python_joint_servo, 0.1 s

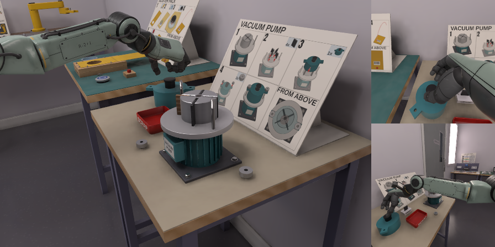R joints -11 23 73 11 -44 34, 782 208 129, 22 55 -80, 96 -28 7, 51, tips 19 19 149, 30 95 151, 8 82 146, -13 49 80. Torso joints 737. Base. Camera 344 -696 405, 43 79 -44, 86 -50 -6
arm.servo_j([-0.188, 0.407, 1.272, 0.185, -0.765, 0.596])
arm.gripper.move(0.051)
arm.move_thumb(0.019, 0.019, 0.149)
arm.move_index(0.030, 0.095, 0.151)
arm.move_middle(0.008, 0.082, 0.146)
arm.move_ring(-0.013, 0.049, 0.080)
torso.move(0.737)
base.move(0.000, 0.000, 0.000)

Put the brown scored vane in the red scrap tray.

arm.gripper.move(0.075)
arm.move_thumb(0.019, -0.011, 0.148)
arm.move_index(0.023, 0.124, 0.149)
arm.move_middle(0.007, 0.054, 0.100)
arm.move_ring(-0.013, 0.048, 0.079)
